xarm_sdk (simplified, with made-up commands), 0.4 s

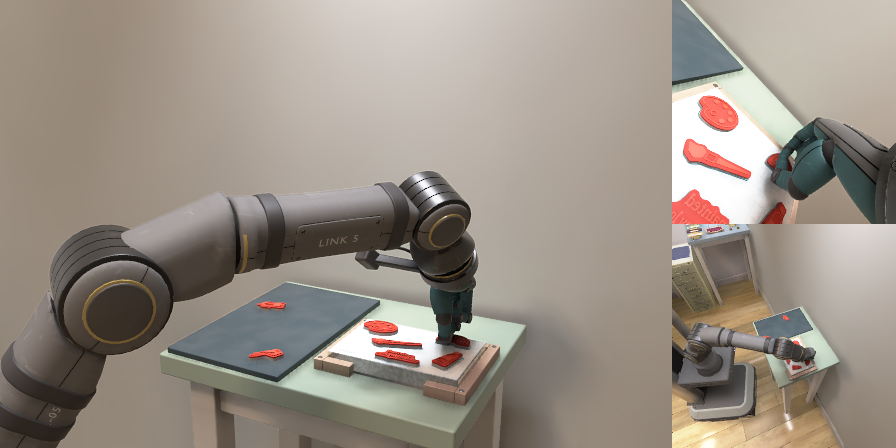R 586 -127 24, 2 1 -100, 96 28 2, 0, tips 15 34 90, 16 42 90, 6 38 53. Base. Camera -47 -595 378, 66 70 -26, 73 -69 -1
arm.set_servo_cartesian([586.3, -126.9, 23.8, 179.0, 0.0, 106.3])
arm.set_gripper_position(0)
arm.move_thumb(14.7, 34.4, 89.6)
arm.move_index(16.3, 41.9, 90.4)
arm.move_middle(5.6, 37.7, 52.8)
base.move(0.0, 0.0, 0.0)

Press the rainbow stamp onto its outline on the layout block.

arm.set_servo_cartesian([574.0, -121.7, 81.4, 179.9, -0.2, 106.5])
arm.set_gripper_position(618)
arm.move_thumb(11.8, -10.5, 102.7)
arm.move_index(12.8, 93.2, 101.6)
arm.move_middle(5.6, 36.1, 60.6)
base.move(0.0, 0.1, 0.0)
